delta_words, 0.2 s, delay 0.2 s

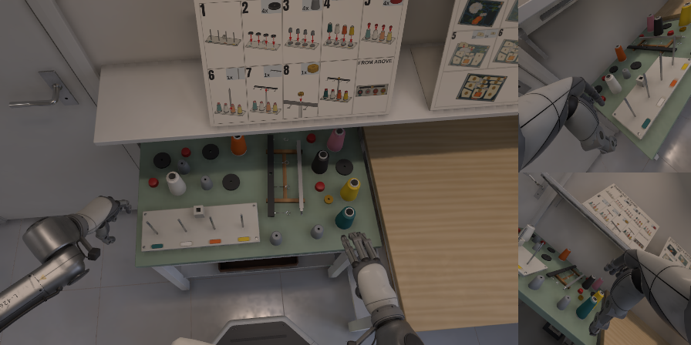R 218 937 187, -5 84 54, -22 -54 81, 104, tips 9 -10 133, 25 112 135, 7 113 135, -11 113 131. L -369 1001 301, 9 100 -3, -33 0 -94, 45, tips 12 -9 132, 16 -93 134, 6 -47 81, -11 -43 71. Base. Camera 1884, 0 91 41, 100 0 0

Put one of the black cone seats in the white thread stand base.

R right 0t500500500i500500500m500500500r500500500 L right 17 down 35 away 87 tipnear 1 ccw 11 tipright 5 close 7t500498497i500503497m500500499r500500499 B500500500
